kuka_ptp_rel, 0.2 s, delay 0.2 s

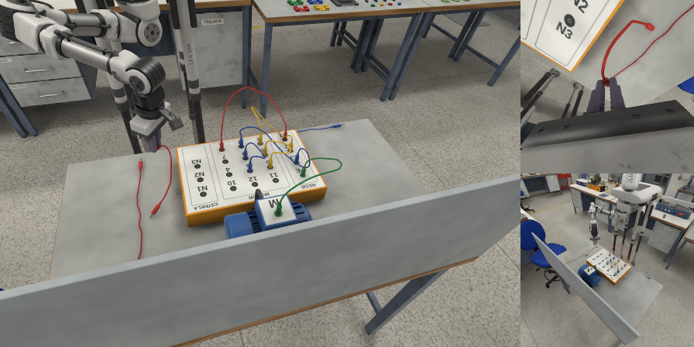R joints 55 110 -91 110 109 -90 -1, 684 -15 152, -8 -11 -99, 81 -59 0, 11. Torso joints 606. Base. Camera 1361 56 746, -63 23 -74, 29 96 5

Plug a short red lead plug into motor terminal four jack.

PTP_REL {A1 0.70, A2 -3.25, A3 2.65, A4 -0.23, A5 0.88, A6 2.98, A7 -10.58}
GRIP(0.0)
